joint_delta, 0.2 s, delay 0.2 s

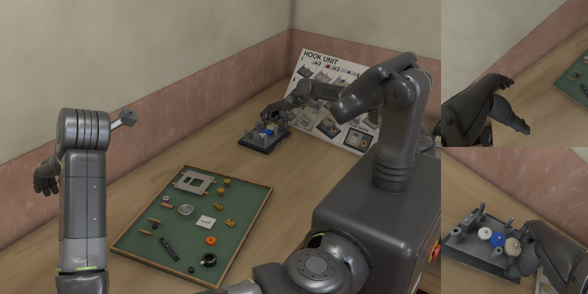R joints 80 64 -88 52 111 -42 -19, 583 -551 29, 5 13 -99, 100 -1 5, 26, tips 16 18 107, 16 75 108, 6 43 71, -10 41 61, -22 40 56. L joints 88 57 -42 101 71 -105 33, 480 332 326, 0 0 -100, -100 0 0, 96, tips 15 12 123, 21 -106 124, 4 -106 125, -13 -107 122, -28 -104 102. Torso joints 287. Base. Camera -129 634 845, 53 -65 -55, -78 -63 -1

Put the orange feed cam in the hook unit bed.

R513504500507490489510501t500500500i500500500m500500503r500500504l501500502 B500500500
